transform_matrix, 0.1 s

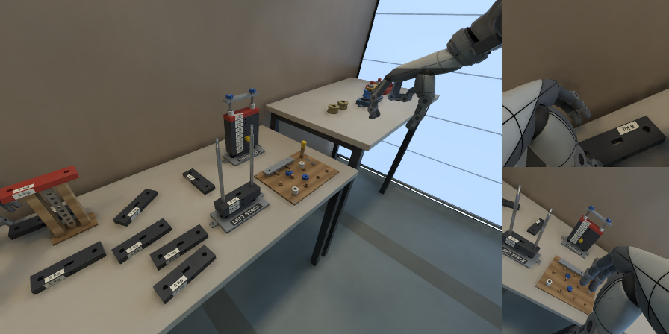R 534 -420 373, 0 0 -100, 90 43 0, 61, tips 12 12 134, 26 90 136, 7 90 136, -11 43 71. L 710 607 74, 18 -33 -93, -88 -47 0, 61, tips 12 -12 134, 26 -90 136, 6 -90 135, -11 -44 71. Base. Head -11 36. Camera 140 -16 570, 79 -15 -59, -19 -98 0
right matrix: -0.427 0.904 -0.001 0.534 0.904 0.427 0.000 -0.420 0.000 -0.001 -1.000 0.373; gripper: 0.061; thumb: 0.012 0.012 0.134; index: 0.026 0.090 0.136; middle: 0.007 0.090 0.136; ring: -0.011 0.043 0.071
left matrix: 0.434 -0.883 0.178 0.710 -0.818 -0.469 -0.333 0.607 0.377 -0.001 -0.926 0.074; gripper: 0.061; thumb: 0.012 -0.012 0.134; index: 0.026 -0.090 0.136; middle: 0.006 -0.090 0.135; ring: -0.011 -0.044 0.071
base: 0.000 0.000 0.000
head: -0.191 0.625

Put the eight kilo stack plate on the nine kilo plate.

right matrix: -0.427 0.904 -0.001 0.534 0.904 0.427 -0.001 -0.420 0.000 -0.001 -1.000 0.373; gripper: 0.062; thumb: 0.012 0.012 0.135
left matrix: 0.434 -0.883 0.178 0.710 -0.818 -0.469 -0.333 0.607 0.377 -0.001 -0.926 0.073; gripper: 0.059; thumb: 0.012 -0.014 0.134; index: 0.026 -0.089 0.136; middle: 0.006 -0.088 0.135; ring: -0.010 -0.044 0.072
base: 0.000 0.000 -0.001
